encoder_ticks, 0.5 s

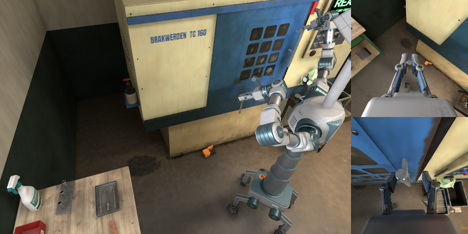R joints 23 97 46 72 -122 109 4, 243 -775 812, 55 -48 -68, -66 -75 -1, 62. L joints 136 47 -90 133 -97 89 85, 415 147 693, 79 0 -61, -1 -100 -1, 10. Torso joints 415. Base. Camera 230 1181 1481, 38 -61 -69, -85 -52 -1
2315,3151,2572,2871,661,3293,2096,62,3596,2584,1021,3564,940,3064,3020,10,415,0,0,2048

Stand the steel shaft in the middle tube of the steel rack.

2403,3205,2512,2973,758,3371,2190,96,3592,2593,1019,3565,938,3060,3014,0,415,0,2,2049
